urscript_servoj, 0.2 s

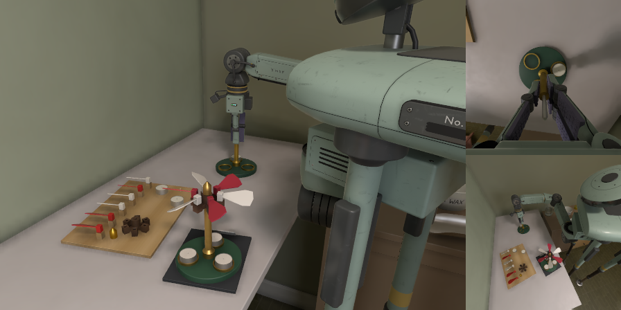R joints 71 113 -79 96 -67 97 -8, 695 -160 973, 1 -1 -100, 60 -80 2, 13. Torso joints 590. Base. Camera -108 551 1362, 70 -60 -39, -65 -76 1
servoj([1.2391, 1.9745, -1.3803, 1.6718, -1.1625, 1.7017, -0.1395])
rq_move(228)
set_torso([0.590])
set_base([0.000, 0.000, 0.0000])

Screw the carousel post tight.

servoj([1.2364, 1.9865, -1.3994, 1.6731, -1.1526, 1.6906, 0.3729])
rq_move(255)
set_torso([0.588])
